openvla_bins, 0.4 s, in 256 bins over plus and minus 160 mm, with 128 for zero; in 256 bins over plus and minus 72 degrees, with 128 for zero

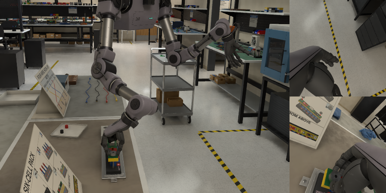R -126 220 1238, -1 96 28, -100 -4 9, 19, tips 14 29 124, 22 64 125, 5 62 125, -12 43 56, -28 40 51. L 558 -215 1749, 64 71 -29, 4 -41 -91, 96, tips 15 12 123, 26 -105 124, 5 -106 125, -16 -106 122, -40 -102 103. Base. Camera 672, 2 -96 -29

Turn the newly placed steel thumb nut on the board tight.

128 128 128 128 153 135 10 128 128 128 128 128 128 128 128 128 128 128 128 128 128 128 128 128 128 128 128 128 255 128 128 128 128 128 128 128 128 128 128 128 128 128 128 128 128 128 128
